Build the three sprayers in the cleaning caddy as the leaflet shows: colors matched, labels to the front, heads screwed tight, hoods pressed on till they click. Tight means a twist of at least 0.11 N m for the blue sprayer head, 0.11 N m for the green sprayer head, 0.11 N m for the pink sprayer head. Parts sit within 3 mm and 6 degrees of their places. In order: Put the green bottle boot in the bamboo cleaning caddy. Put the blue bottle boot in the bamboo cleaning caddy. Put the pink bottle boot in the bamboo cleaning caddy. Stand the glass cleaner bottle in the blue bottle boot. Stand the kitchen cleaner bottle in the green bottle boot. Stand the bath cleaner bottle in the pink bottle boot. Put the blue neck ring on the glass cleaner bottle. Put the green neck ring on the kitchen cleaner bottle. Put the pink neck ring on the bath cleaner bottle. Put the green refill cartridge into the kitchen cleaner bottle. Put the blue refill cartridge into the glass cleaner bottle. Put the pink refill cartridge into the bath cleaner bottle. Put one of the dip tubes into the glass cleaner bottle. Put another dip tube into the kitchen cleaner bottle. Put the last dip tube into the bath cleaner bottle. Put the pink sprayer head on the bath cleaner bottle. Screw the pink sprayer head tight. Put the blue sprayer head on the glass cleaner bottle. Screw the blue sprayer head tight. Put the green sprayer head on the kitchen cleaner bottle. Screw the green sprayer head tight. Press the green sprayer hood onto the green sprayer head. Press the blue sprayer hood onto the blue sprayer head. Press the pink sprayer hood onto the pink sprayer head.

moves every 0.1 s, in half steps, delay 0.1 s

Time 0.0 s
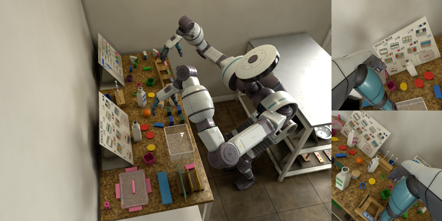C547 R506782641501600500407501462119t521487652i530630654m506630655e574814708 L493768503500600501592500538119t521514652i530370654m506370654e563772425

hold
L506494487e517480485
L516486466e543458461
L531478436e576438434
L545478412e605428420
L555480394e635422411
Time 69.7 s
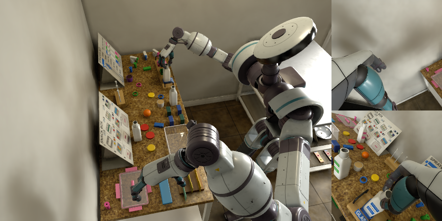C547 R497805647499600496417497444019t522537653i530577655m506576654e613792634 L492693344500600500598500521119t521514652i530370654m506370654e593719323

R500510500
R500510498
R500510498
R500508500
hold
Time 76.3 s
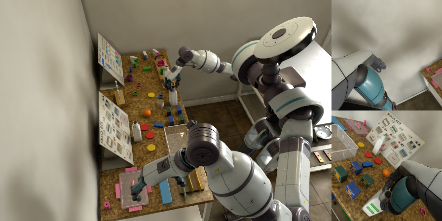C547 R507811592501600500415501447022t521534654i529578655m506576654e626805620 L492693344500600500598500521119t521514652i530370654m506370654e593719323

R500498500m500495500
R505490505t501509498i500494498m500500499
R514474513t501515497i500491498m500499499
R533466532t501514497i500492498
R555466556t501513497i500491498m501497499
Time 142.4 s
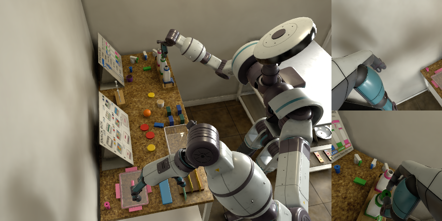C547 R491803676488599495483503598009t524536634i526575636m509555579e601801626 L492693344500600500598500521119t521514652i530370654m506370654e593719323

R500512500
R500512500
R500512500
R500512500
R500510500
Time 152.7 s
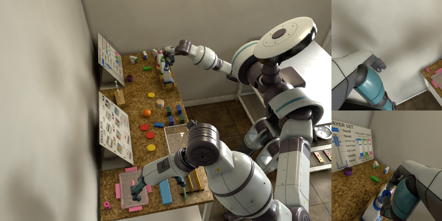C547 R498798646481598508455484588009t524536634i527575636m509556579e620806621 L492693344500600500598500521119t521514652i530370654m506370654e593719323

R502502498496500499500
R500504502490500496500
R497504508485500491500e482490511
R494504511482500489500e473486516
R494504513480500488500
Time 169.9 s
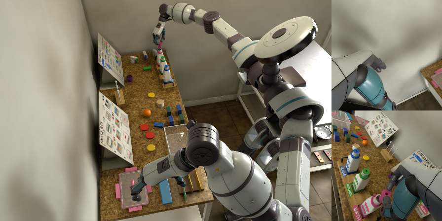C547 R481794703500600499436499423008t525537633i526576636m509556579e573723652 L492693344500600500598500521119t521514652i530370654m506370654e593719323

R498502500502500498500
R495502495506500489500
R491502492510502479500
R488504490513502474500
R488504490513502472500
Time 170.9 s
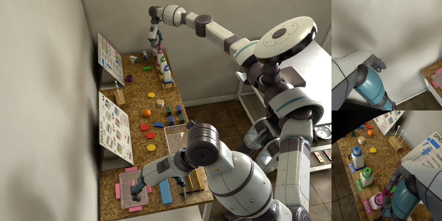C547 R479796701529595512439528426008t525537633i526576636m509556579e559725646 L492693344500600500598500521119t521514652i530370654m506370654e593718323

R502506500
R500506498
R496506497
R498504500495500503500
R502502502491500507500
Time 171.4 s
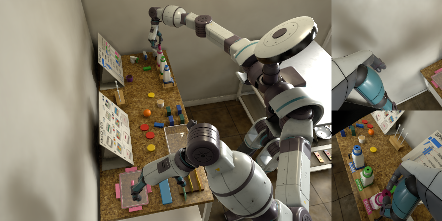C547 R479798701529595512439528426008t525537633i526576636m509556579e558726646 L492693344500600500598500521119t521514652i530370654m506370654e593719323

R507502507486500512500
R509502510484500513500
R508504512481500515500e448520469
R505504507486500512500e445520464
R502502502
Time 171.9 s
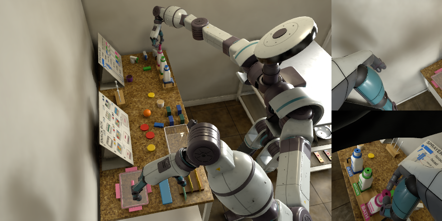C547 R480799702518598499437510423008t525537633i526576636m509556579e553729642 L492693344500600500598500521119t521514652i530370654m506370654e593719323

R502500498498500502500e489504492
R504500499e491502494
Re493504495
R500500500500500498500
Rt501506498i501494498
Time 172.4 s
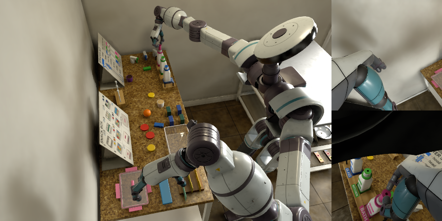C547 R480799702516599496437507423008t525537633i526576636m509556579e548730639 L492692344500600500598500521119t521514652i530370654m506370654e593718323

hold
hold
hold
R502498500e511498508
R502498500e518496513
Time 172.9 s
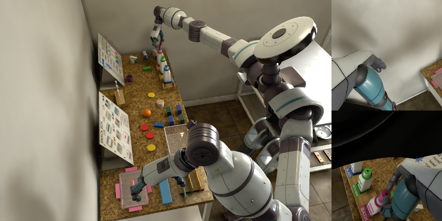C547 R480799702517599497437508423008t525537633i526575636m509556579e548730639 L492693344500600500598500521119t521514652i530370654m506370654e593719323

hold
hold
R500500500
hold
R500496500
R500482500
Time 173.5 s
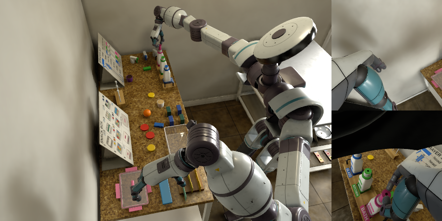C547 R480798702517599497437508423008t525536633i526575636m509556579e550730640 L492693344500600500598500521119t521514652i530370654m506370654e593719323

R502474502498500502500
R502480502497502504500
R502492500497502504500
hold
hold
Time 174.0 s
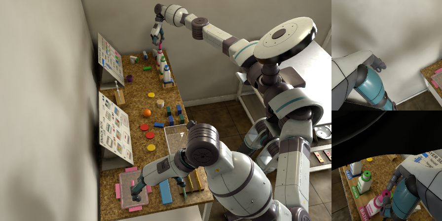C547 R480794702515599495436506423008t525536633i526575636m509556579e553728642 L492693344500600500598500521119t521514652i530370654m506370654e593719323

hold
hold
hold
R500500500
R502508502502500502500
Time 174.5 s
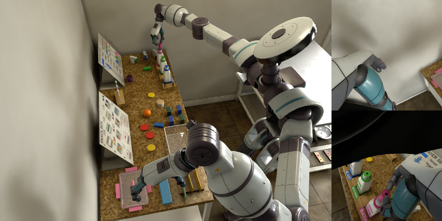C547 R480794702515599495436506423008t525536633i526575636m509556579e553728643 L492693344500600500598500521119t521514652i530370654m506370654e593719323

R504506501505500507500
R507498497508500512500
R507492495509500516500
R507496493509500518500
R510502491512500522500
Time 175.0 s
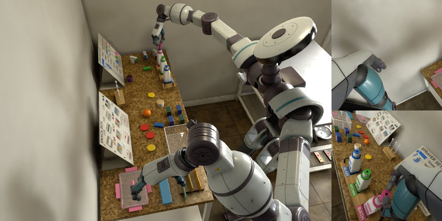C547 R481795702507600501436506423008t525536633i526575636m509556579e570724651 L492692344500600500598500521119t521514652i530370654m506370654e593719323

R510506491512500522500
R507506495508500514500
R502506498
R498508500
R500508500
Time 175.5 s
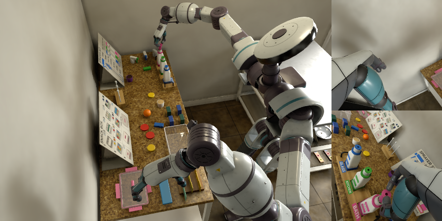C547 R482796701496600509436504424009t525536633i526575636m509556579e585718656 L492693344500600500598500521119t521514652i530370654m506370654e593719323

R502506498
R502504498498500500500
R500502502495500495500
R495504505490500490500
R489506506487500484500
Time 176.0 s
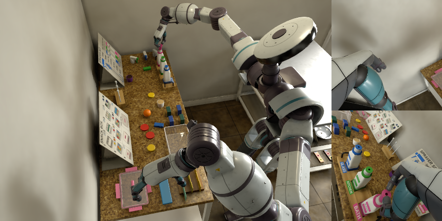C547 R482797701498600506436503423009t525536633i526575636m509556579e584719655 L492692344500600500598500521119t521514652i530370654m506370654e593719323

R486508508487500482500
R489506506489500484500
R493504507492500486500
R495502503494500489500
R498500498e402522443
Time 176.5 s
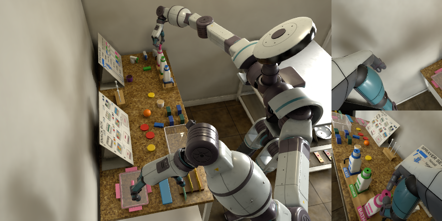C547 R480799703510599495436503423009t525536633i526575636m509556579e562728647 L492693344500600500598500521119t521514652i530370654m506370654e593719323

R499500496499500496500e447510469
R505504497
hold
Rt500506498i501494497
R500500500500500498500
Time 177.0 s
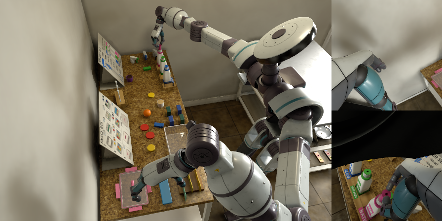C547 R480799702512599493436503423009t525536633i526575636m509556579e550731641 L492692344500600500598500521119t521514652i530370654m506370654e593719323

R500502498
hold
hold
R500488502
R500478502e522492514
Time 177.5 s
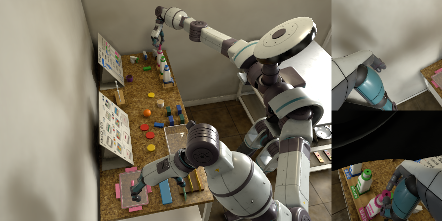C547 R480799702513599493436504423009t524536634i526575636m509556579e549731640 L492693344500600500598500521119t521514652i530370654m506370654e593719323

R500480502e505490505
R502490500e476490486
R498494498e468494482
Re485498491
R500502500
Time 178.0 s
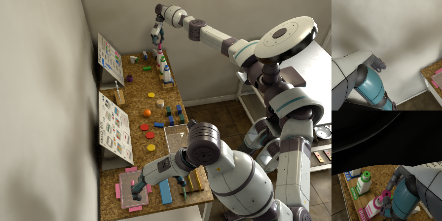C547 R480795702513599493436503423009t524536634i526575636m509556579e547729639 L492692344500600500598500521119t521514652i530370654m506370654e593718323

hold
hold
hold
hold
hold
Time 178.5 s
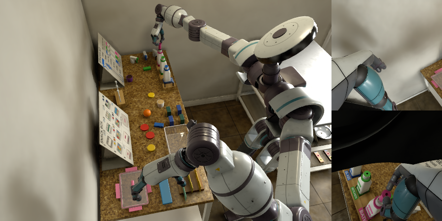C547 R480795702513599493436503423009t524536634i526575636m509556579e547729639 L492693344500600500598500521119t521514652i530370654m506370654e593718323

R498502498
hold
hold
hold
R500500500502500498500e522502516
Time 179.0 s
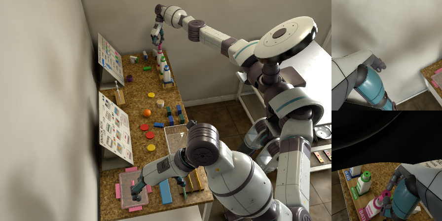C547 R480795702513599493436503423009t524536634i526575636m509556579e546729638 L492693344500600500598500521119t521514652i530370654m506370654e593719323

R498500500507500495500e556494540
R498498498512500490500
R501502492515500486500
R493502491519500485500
R493502493519500485500
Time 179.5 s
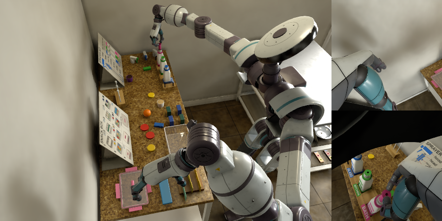C547 R480795701522598502437516424009t524536634i527575636m509556579e557727645 L492692344500600500598500521119t521514652i530370654m506370654e593718323

R491502492519500483500
R495504495516500487500
R496506497
R502508500
R500506500
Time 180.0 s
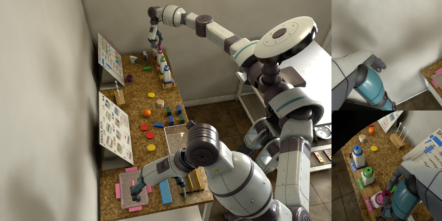C547 R479796701532594514440532427009t524536634i527575636m509556579e559725646 L492693344500600500598500521119t521514652i530370654m506370654e593718323

R500506500
R496504497
R498504498498500502500
R500502500493500507500
R505502505488500510500
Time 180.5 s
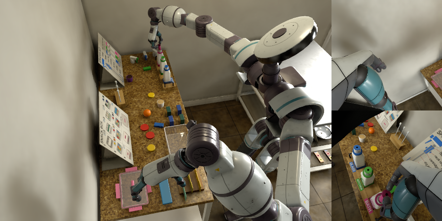C547 R479797700531594513440530426009t524536634i527575636m509556579e559726646 L492693344500600500598500521119t521514652i530370654m506370654e593718323

R507504509484500513500
R509504510484500513500
R507504509484500511500
R504502511486500510500
R503504505488500508500e426512449
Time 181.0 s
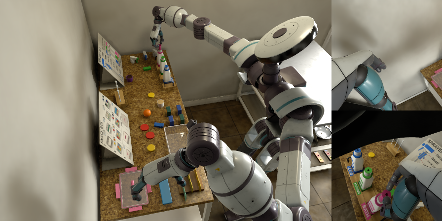C547 R480798702520598500437513423009t524536634i527575636m509556579e555729644 L492692344500600500598500521119t521514652i530370654m506370654e593718323

R504504499493500505500e474508483
Re518504511
R504496501
hold
R500500500
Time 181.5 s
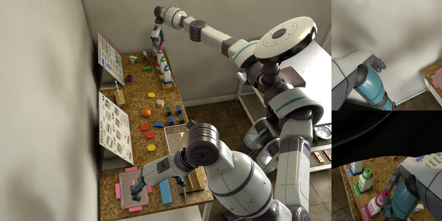C547 R481799702516599496437507423009t524536634i527575636m509556579e549731640 L492692344500600500598500521119t521514652i530370654m506370654e593719323

hold
hold
R500490500
R502478500
R500474502
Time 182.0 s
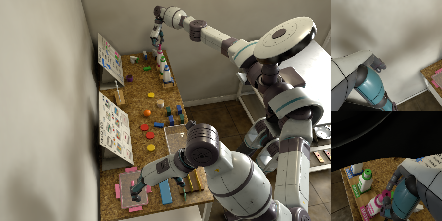C547 R480798702517598496437508423009t524536634i527575636m509556579e549730640 L492693344500600500598500521119t521514652i530370654m506370654e593719323

R498480500
R492490497
hold
hold
hold
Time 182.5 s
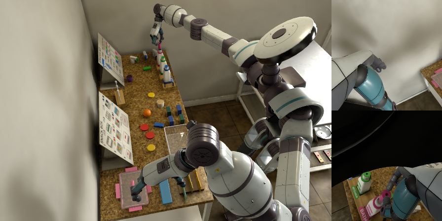C547 R480794702517599496437507423009t524536634i527575636m509556579e550728641 L492693344500600500598500521119t521514652i530370654m506370654e593719323

hold
hold
R502500500
hold
R500500502
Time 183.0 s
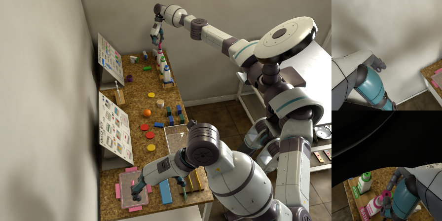C547 R480794702517599496437507423009t524536634i527575636m509556579e550728641 L492693344500600500598500521119t521514652i530370654m506370654e593719323

hold
hold
hold
R500490502500510500500
R500478502500522500500
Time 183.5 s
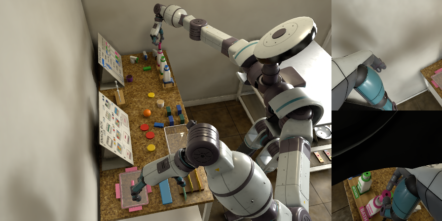C547 R480794702517599496436507423009t524536634i527575636m509556579e549728640 L492693344500600500598500521119t521514652i530370654m506370654e593719323

R505476505502536500500
R506482503500548502500
R506486503500560502500
R502488502499566504500
R502492500499566504500
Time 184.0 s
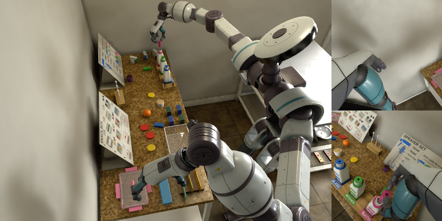C547 R481790703516598491412510454009t524536634i527575636m509556579e576722653 L492692344500600500598500521119t521514652i530370654m506370654e593719323

R504494501499566504500
R504496503499566504500
R504498503499564504500
R504504503500556502500
R502506502502550502500e533452499
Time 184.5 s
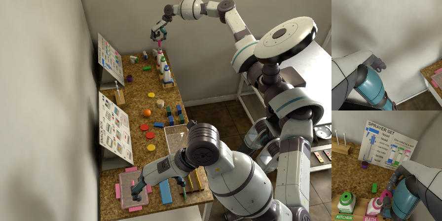C547 R481789703508598484401510509009t524536634i527575636m509556579e596707657 L492693344500600500598500521119t521514652i530370654m506370654e593719323

R500510500502542502500
R502514500502534502500
R502522500500524502500t502507497i501495498
R500524500500516502500
R500516500
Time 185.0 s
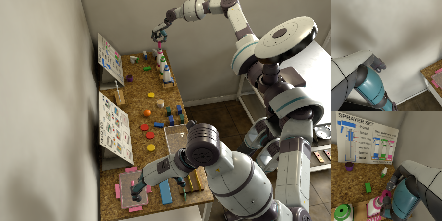C547 R481793703502598482408509539009t524536634i527575636m509556579e601699657 L492693344500600500598500521119t521514652i530370654m506370654e593719323

hold
R502500502502500500500
hold
R500500500
R498500500498500498500
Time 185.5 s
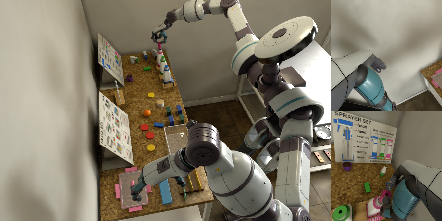C547 R481794703501599483409508541009t525536634i527575636m509556579e601699657 L492693344500600500598500521119t521514652i530370654m506370654e593719323

R493504503494500487500
R489506504490500474500
R485510506487500467500
R485510506487500469500
R491510503492500478500
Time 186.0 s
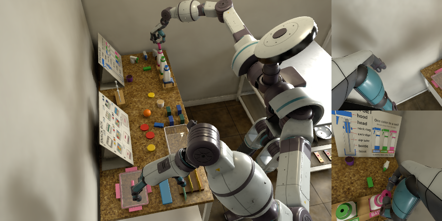C547 R480795704518595475412527540009t525536634i527575636m509556579e592706657 L492693344500600500598500521119t521514652i530370654m506370654e593719323

R498508500
R504504501
R502504498
R498506500
hold
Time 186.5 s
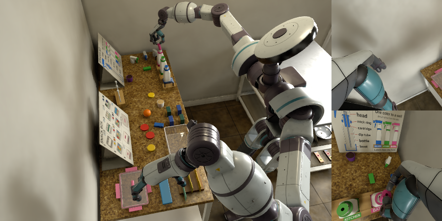C547 R480797704524593473414534539009t525536634i527575636m509556579e586712656 L492692344500600500598500521119t521514652i530370654m506370654e593718323

R496504501503500505500
R502502500504500511500
R511502498507500517500
R515502494508500522500
R515502492510500526500
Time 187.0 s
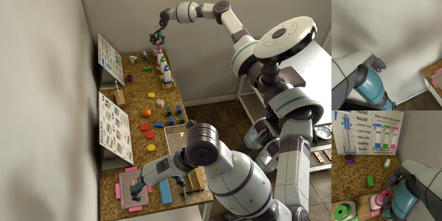C547 R480798704516596477412525540009t525536634i527575636m509556579e590708656 L492693344500600500598500521119t521514652i530370654m506370654e593719323

R515504494510502526500
R511508498
R504512499501500506500
R498514500
R498514500
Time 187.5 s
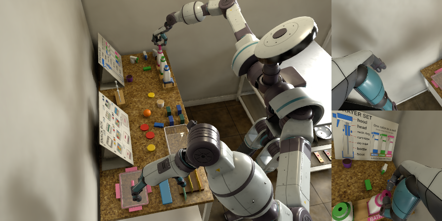C547 R481800703503598482409510541009t525536634i527575636m509556579e598700657 L492693344500600500598500521119t521514652i530370654m506370654e593719323

R500510500
R502510500
R502510500
R500510500
R498510500
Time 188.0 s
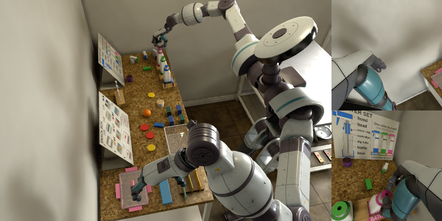C547 R482803703503598482409510541009t525536634i527575636m509556579e598701657 L492693344500600500598500521119t521514652i530370654m506370654e593719323

R500512500
R500512500
R500510500
R500512500
R500512500
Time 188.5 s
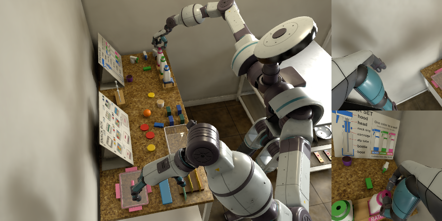C547 R481806703503598482409510541009t525536634i527575636m509556579e597702657 L492693344500600500598500521119t521514652i530370654m506370654e593719323

hold
hold
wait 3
Rt500504498i500498499
Rt500501500i500499500
Rt500499500i500501500
